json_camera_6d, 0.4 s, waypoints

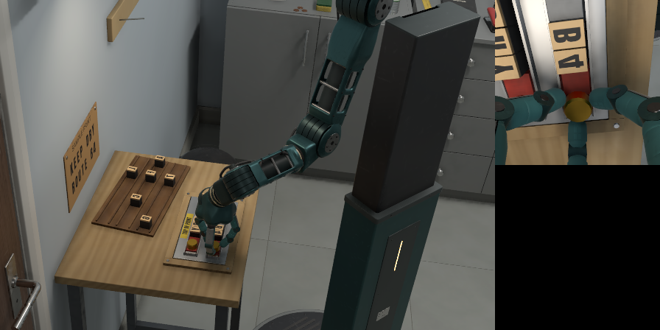R -82 195 1775, -6 81 59, 73 44 -53, 27, tips 0 -21 152, 19 11 152, -19 11 152. Base. Camera 1239, 7 -81 -58
{"arm": {"position": [-0.082, 0.195, 1.775], "rotation": [0.683, -0.392, 0.616, 0.727, 0.440, -0.527], "gripper": 0.027, "thumb": [0.000, -0.021, 0.152], "index": [0.019, 0.011, 0.152], "middle": [-0.019, 0.011, 0.152]}, "base": [0.000, 0.000, 0.000]}

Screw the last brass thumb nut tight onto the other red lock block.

{"arm": {"position": [-0.082, 0.196, 1.777], "rotation": [0.010, -0.586, 0.810, 0.998, 0.061, 0.032], "gripper": 0.008, "thumb": [0.000, -0.014, 0.149], "index": [0.009, 0.005, 0.148], "middle": [-0.008, 0.005, 0.147]}, "base": [0.000, 0.000, 0.000]}
